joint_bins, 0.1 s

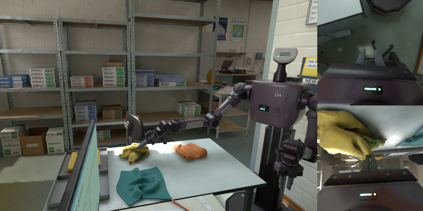R joints 38 19 10 51 -1 -40 10, 753 -521 84, 72 -34 -60, 42 91 0, 3. L joints -2 0 -1 118 1 -115 47, 415 222 53, 0 0 -100, -73 68 0, 26. Torso joints 676. Base. Camera 1439 476 662, -63 -74 -24, -77 64 2

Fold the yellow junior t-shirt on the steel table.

125 128 129 138 128 123 129 4 128 128 128 128 128 128 128 61 128 128 128 128
